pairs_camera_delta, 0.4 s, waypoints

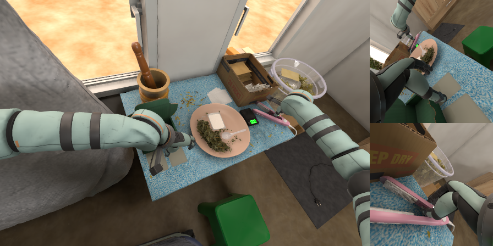R 428 -42 711, -11 48 87, 78 -51 37, 6, tips 11 22 104, 14 45 105, 5 37 53. L -20 90 500, -15 51 85, -91 27 -32, 67, tips 13 1 105, 18 -79 105, 4 -79 106. Base. Head -17 30. Camera 534, 15 -50 -85

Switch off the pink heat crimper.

R: position x=+0 y=+0 z=+0 rotation rx=+0.0 ry=+0.0 rz=+0.1 grip=+5 thumb thumb_x=+1 thumb_y=-3 thumb_z=+0 index index_x=+0 index_y=+2 index_z=+0 middle middle_x=+0 middle_y=+0 middle_z=+0 | L: position x=+0 y=+0 z=+0 thumb thumb_x=+0 thumb_y=+0 thumb_z=+0 index index_x=+0 index_y=+0 index_z=+1 middle middle_x=+0 middle_y=+0 middle_z=+0 | base forward=+0 left=+0 turn_left=+0.0
